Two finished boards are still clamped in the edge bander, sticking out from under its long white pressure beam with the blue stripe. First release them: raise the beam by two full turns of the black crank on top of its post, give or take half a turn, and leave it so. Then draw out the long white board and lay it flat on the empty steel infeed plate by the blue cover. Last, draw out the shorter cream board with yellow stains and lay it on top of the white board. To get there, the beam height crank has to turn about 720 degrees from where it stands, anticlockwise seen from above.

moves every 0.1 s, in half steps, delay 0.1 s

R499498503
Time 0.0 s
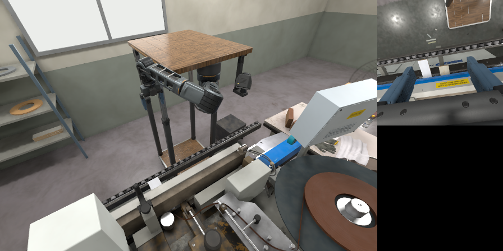C540 R448637455500600500585499552094e521604412

R499498498501494502500
R498500490501484506500
R495502476501468513500
R491504462504456518500
R492506451504448522500
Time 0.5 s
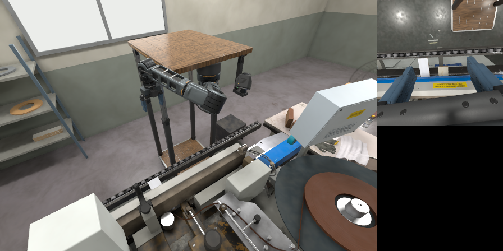C540 R447638450492600501573505569094e527605412

R493508442503446525500
R494510430501444526500
R494510421501446526500
R494512412499448527500e561536498
R495514405498448529500e559542499
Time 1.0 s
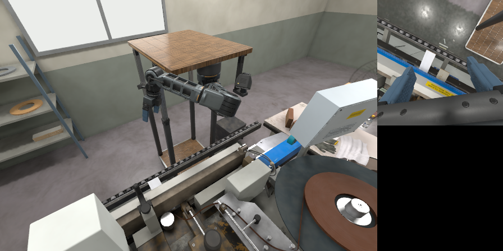C540 R445641430470595493529515595094e544611411

R497516398496448530500e560544501
R499518390496448530500e554544503
R500520381496450533500e553554504
R501520378495452536500e546560505
R503520375494452538500e540568506
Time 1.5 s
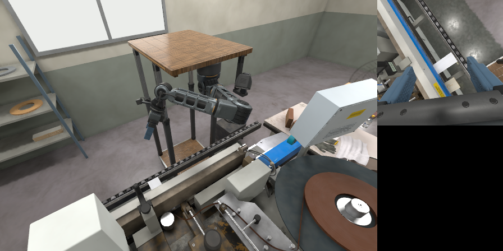C540 R445647400452583473478519596094e558624412

R506522371494454538500e534574506
R508522370490456540500
R511522371489458543500
R517518380491464542500
R518514392490470540500
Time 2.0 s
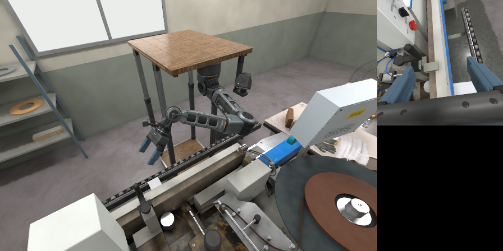C540 R448653364440559445437507577094e565645414

R517510417491478533500
R512506446493486523500
R508500470495492513500
hold
hold
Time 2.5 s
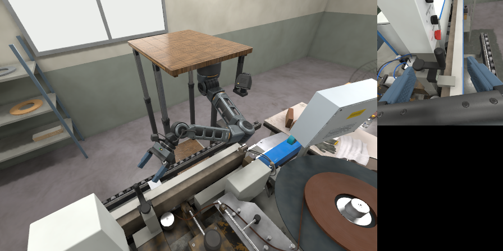C540 R451655353438547438429500570094e566657417

hold
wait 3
R497494504
hold
hold
hold
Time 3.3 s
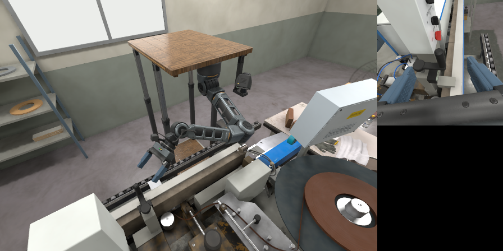C540 R451654353438547437429500570094e566657417

R491504495500500500460
R482514484500500500460
R470524474500500500460
R466528470
R465528468
R465528468498500501460
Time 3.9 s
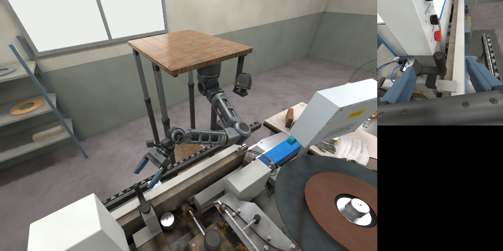C540 R444660347438547438429500570083e559660415

R470524474500498500460
R478516482500498500467
R489506490
hold
hold
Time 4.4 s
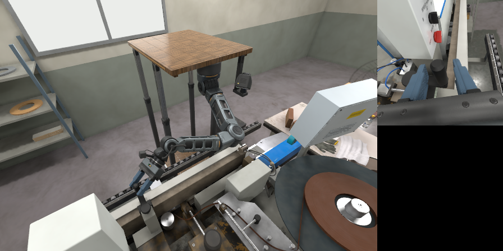C540 R439665341438547437428500570038e553661414

R500494504500500500484
hold
R499496503
hold
hold
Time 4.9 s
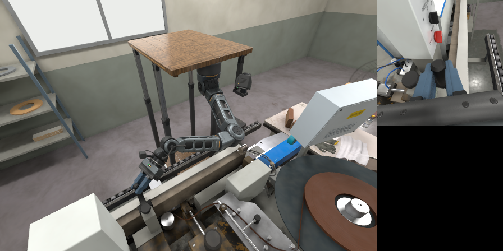C540 R439665341438547437428500570022e553661414

hold
R483496492498500501495
R468496479
R457496460
R456496443500502500500
R468496427
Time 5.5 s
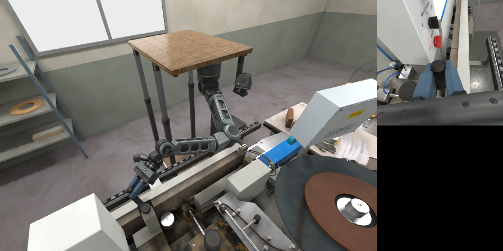C540 R432665333438547437429500570022e545658411

R484496419
R506496418
R523496421
R541494428
R558496435
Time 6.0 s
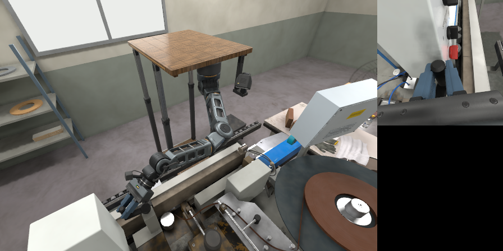C540 R433665314437547438429500571022e536652409

R573496444
R587496455500498500500
R595496471
R597496490
R596496512
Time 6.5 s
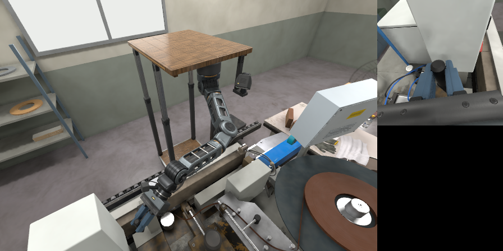C540 R452665306437547438429500571022e546652410

R594496531
R578498554
R560498571
R532498582
R505498586
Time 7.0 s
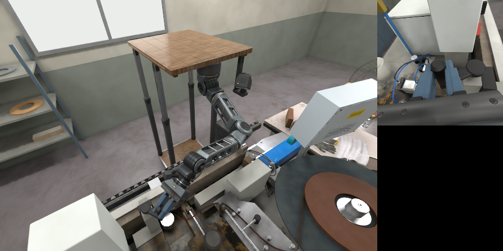C540 R467665320439546436428500569022e566659417

R481498586
R461498582
R441498578
R427498570e479506492
R419500553e465502486
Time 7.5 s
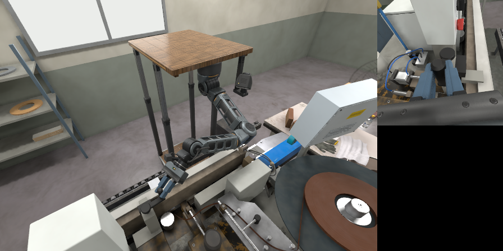C540 R461665339439547436427500569022e570663420

R416500542
R502498499500500500500
hold
hold
R499498498
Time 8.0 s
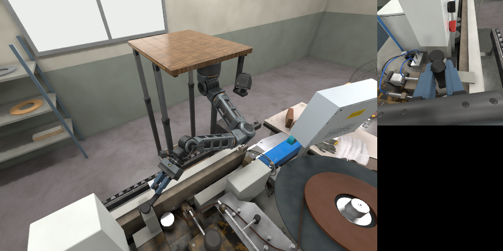C540 R460665340439547437428500569022e569663420

hold
R495498503
R483498510
R463500520
R434500524
R417502517
R411502499499506498500
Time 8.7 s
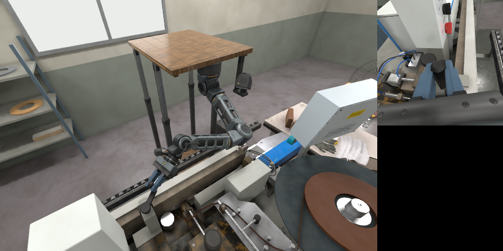C540 R450665344440547435427500568022e562664417

R414502481
R425502462
R435502446
R452500434
R466500427500500500500
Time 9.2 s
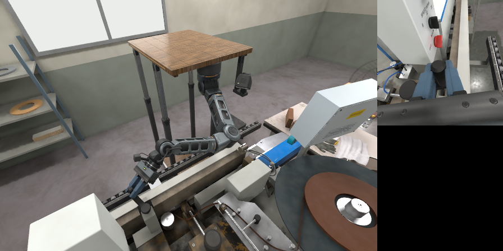C540 R431665332438547437428500570022e544660412

R483500422
R502498420
R520498420
R536498426
R552498436
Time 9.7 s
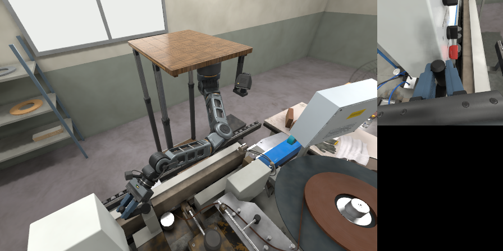C540 R434665313438547437429500570022e536653409

R562498444
R577498453
R586498462
R594498480
R596498497
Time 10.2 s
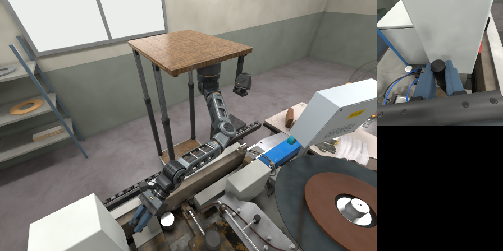C540 R450665306438547437429500570022e544653410

R595498520
R587498539
R571498557
R551498571
R526498580
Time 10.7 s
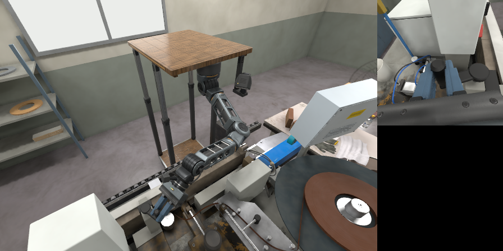C540 R466665318438546436428500570022e564659416

R504498584e546516523
R483498587
R464498588
R441498578
R423500567
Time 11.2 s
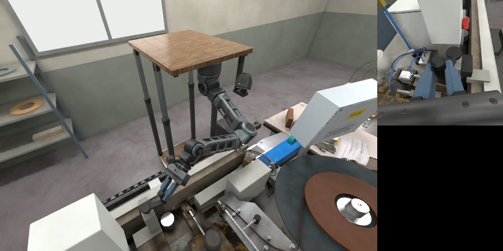C540 R465665337440547435427500568022e571664421

R414500547
R409500531
R410500511
R414500496
R431500484
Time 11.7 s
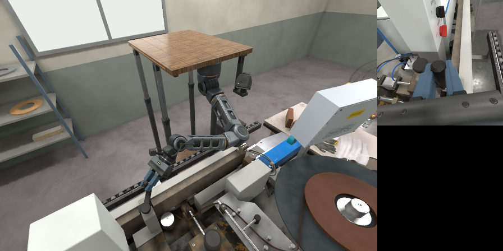C540 R444665343439546436428500569022e557665416

R455500479
R475500485
R490500493
hold
hold
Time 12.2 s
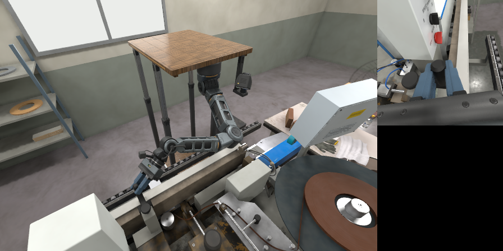C540 R438665341438546436428500569022e552664414

R496500497501500497516
hold
hold
hold
hold
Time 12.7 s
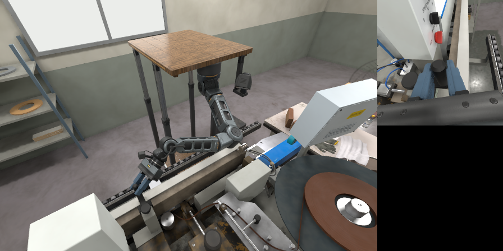C540 R438666340439547437428500569038e551663414

hold
R505494506
R511486515
R519476522501500502500
R524460533503502505500
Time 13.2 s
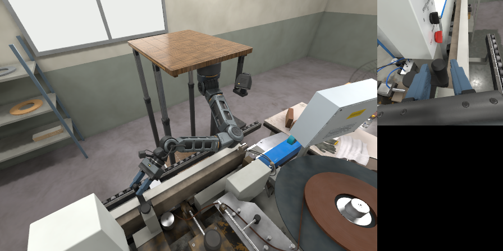C540 R440663342439547437428500569038e553663414

R512442541509506514500
R475414540521514536500e501490497
R435392535535520556500
R418384532543522564500
R417384530545524563540
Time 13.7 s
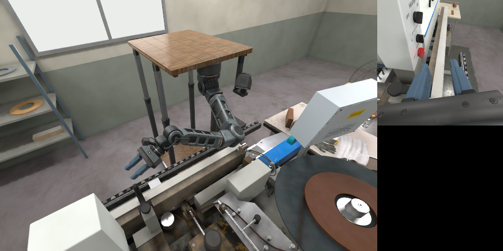C540 R431641351417534455444460573038e551662413

R416386528547524564540
R417388525549522563540
R420396522550522560540
R421402519552522560540
R424412516554522559540
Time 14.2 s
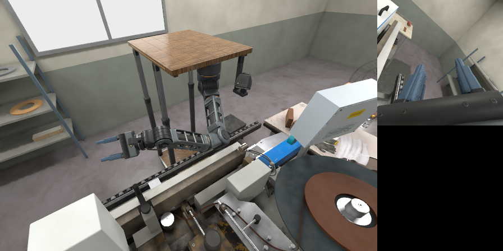C540 R410614356402496481494413550064e529664411

R424422513556520558500
R430438506557518557500
R435458502557516557500
R444478498558516554500
R450498492560514554500
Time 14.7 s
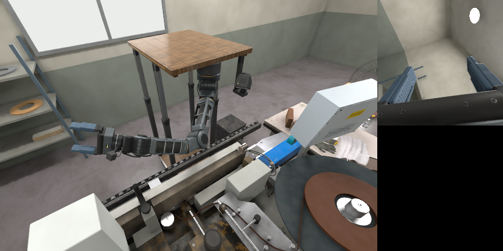C540 R393600356412455485545411499094e501671418

R462514489562512553500
R468532488562512553500
R479544488559512552500
R486552489558512553500
R493556490558512553500
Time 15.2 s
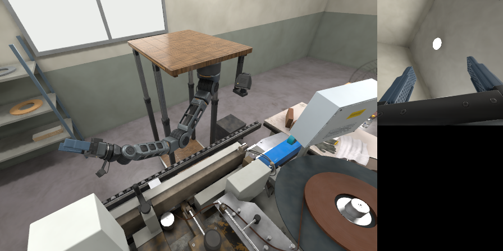C540 R387608352436432463576455453094e476683438

R498562492555512552500
R504566494554512554500e419510595
R507568497553512557500
R509572500552510560500
R513574500552510564500
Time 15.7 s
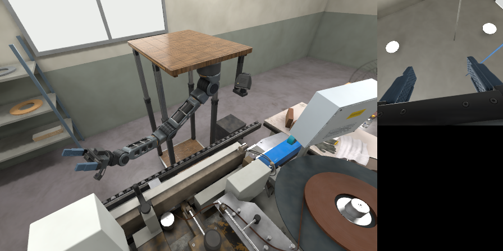C540 R388626349465432435575521437094e456685460

R515574504551508567500
R520574506549506568500
R522572510547502568500
R526572512546500569500
R525570517544496570500
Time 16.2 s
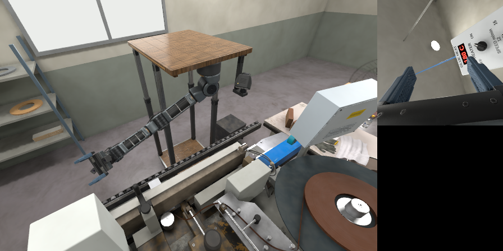C540 R394647349497454411538582456094e444678477

R531570519542492571500e458442548
R531568523540486572500
R534568526540482572500
R536568530537478571500
R538568533536474572500
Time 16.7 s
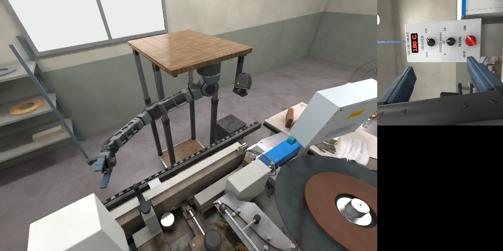C540 R403668355529499404474596491094e435664487

R539568537535470570500
R543568540532464569500
R547570544531460567500
R549572548530456563500
R550574551529452562500
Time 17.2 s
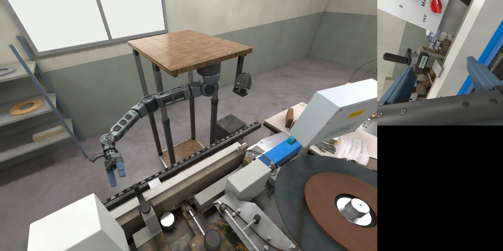C540 R413686365544542421428569496094e431650490

R557578555528450560500
R561580560525448559500
R564586563523448558500
R569590563520450557500e495454509
R570586560516456552500
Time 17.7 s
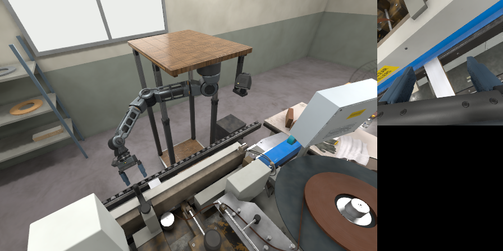C540 R429710380540579453409526467094e430640492

R562576553513464547500
R550562541509472538500
R535542528506482526500
R524524518503488516500
R513510509502494508500
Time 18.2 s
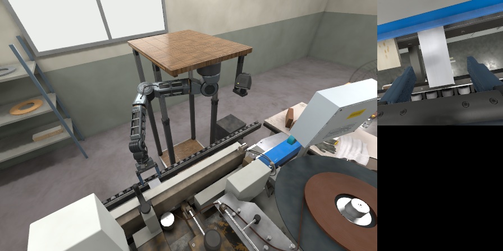C540 R440725389522591466415501448094e430631491

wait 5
R501496502
hold
hold
R506512499500500500491
R511528495501500502500
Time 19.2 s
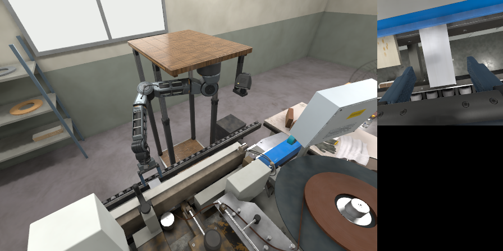C540 R441726389522592466415501447094e430631490

R517544490
R518550487
R516550488
R514542487
R510534489501500502500
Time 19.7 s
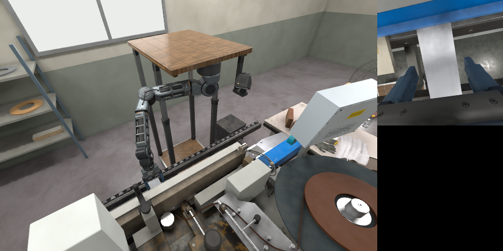C540 R445739386521592467415501447085e432639484

R507526492
R505514496
hold
hold
R499494503500500500460
